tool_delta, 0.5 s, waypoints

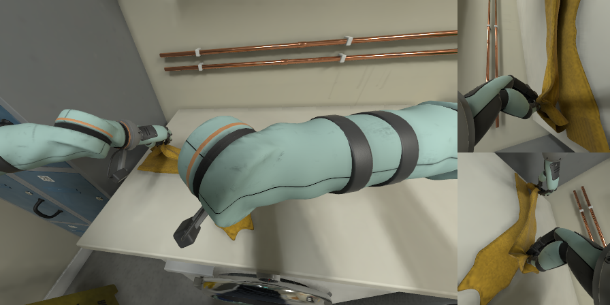R -19 271 192, 22 97 13, -44 -2 90, 0, tips 10 37 103, 18 46 104, 4 49 105. L -224 269 356, -31 76 57, -84 7 -54, 0, tips 11 -38 102, 18 -49 105, 4 -45 103. Base. Head 15 24. Camera 330, -6 67 74, 100 8 0

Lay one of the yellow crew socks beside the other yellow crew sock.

R513474500501500500500t507531481i499480489m500488494 L516520489500500500500t506472482i499523489m500506497 B500500500 E500500
